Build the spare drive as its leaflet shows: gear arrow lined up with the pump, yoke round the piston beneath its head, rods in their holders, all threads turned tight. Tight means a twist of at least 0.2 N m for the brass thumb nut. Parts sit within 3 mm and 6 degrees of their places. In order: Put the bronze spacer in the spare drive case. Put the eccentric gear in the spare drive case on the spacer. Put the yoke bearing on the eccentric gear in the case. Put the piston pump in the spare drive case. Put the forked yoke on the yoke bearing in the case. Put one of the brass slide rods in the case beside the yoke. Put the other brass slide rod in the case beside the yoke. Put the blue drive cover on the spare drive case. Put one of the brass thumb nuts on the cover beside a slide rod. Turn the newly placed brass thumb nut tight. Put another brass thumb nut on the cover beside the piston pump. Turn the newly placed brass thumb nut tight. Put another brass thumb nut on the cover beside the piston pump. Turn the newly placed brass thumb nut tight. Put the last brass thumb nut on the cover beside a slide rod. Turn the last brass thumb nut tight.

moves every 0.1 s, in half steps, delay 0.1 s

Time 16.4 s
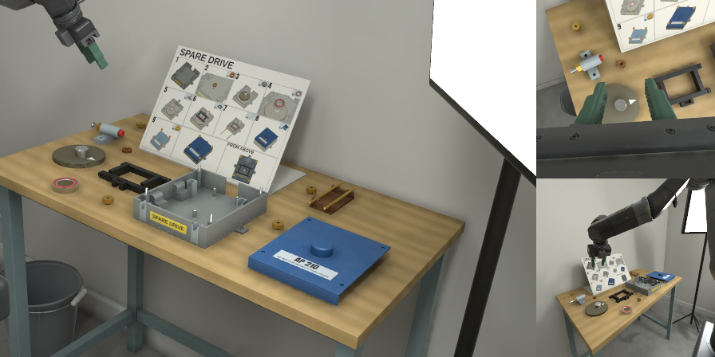C524 R405609657539584536568500426046e360529552

hold
hold
R500498497
hold
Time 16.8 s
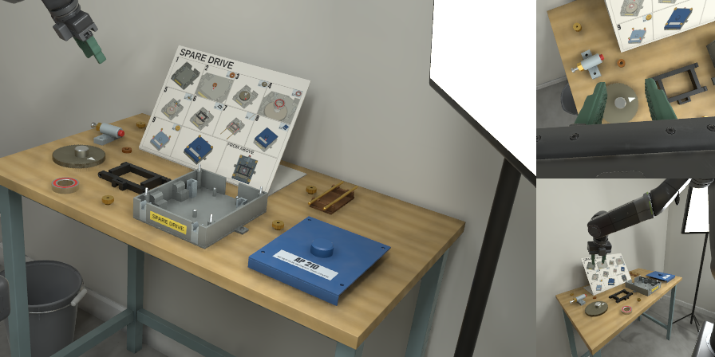C524 R404608656539585536567500426046e360529551

hold
R508520506
R516546516499502502500
R524574528
R532592537
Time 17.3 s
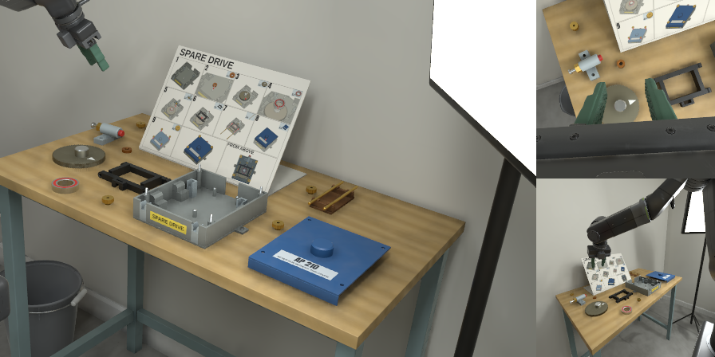C524 R407617660539585535567500425046e361532558

R535604542
R535608542
R535610542
R534608541
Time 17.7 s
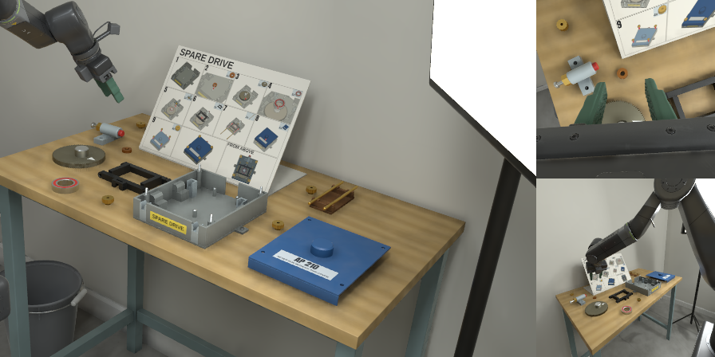C524 R415641670539585535567500425046e367544576

R532604537
R527596530
R517578520
R508554506
